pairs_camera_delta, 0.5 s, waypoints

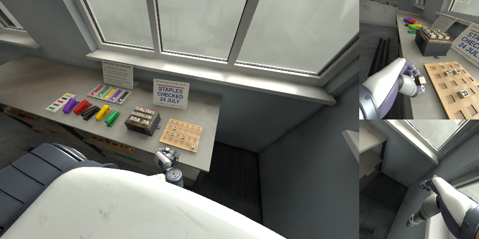R 548 204 310, 0 60 80, 38 -74 56, 96, tips 15 -12 123, 21 106 124, 4 106 125, -13 107 122, -28 104 102. L -73 178 692, 22 -17 96, 95 24 -18, 9, tips 15 -29 124, 16 -63 125, 7 -44 72, -10 -40 64, -21 -39 58. Base. Head 22 53. Camera 674, 0 -60 -80

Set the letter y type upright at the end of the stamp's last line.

L: position x=-8 y=-71 z=+10 rotation rx=-17.6 ry=+2.7 rz=+19.1 grip=-9 thumb thumb_x=+0 thumb_y=-4 thumb_z=-1 index index_x=+0 index_y=+4 index_z=-1 middle middle_x=+0 middle_y=+0 middle_z=-3 ring ring_x=+0 ring_y=-1 ring_z=-2 little little_x=+0 little_y=-1 little_z=-3 | base forward=+0 left=+0 turn_left=+0.0
